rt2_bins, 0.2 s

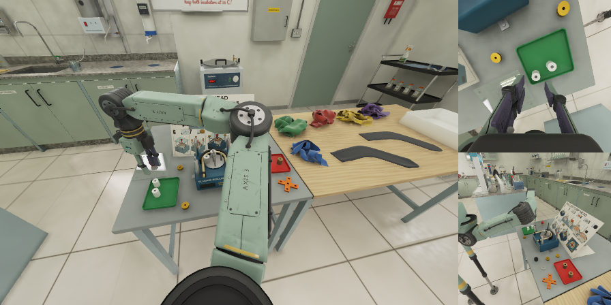R 693 207 898, -1 -1 -100, -91 41 0, 38. Base. Camera 240 -15 1311, 75 -13 -65, -18 -98 0

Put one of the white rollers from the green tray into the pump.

0 127 133 102 128 128 128 175 128 128 128
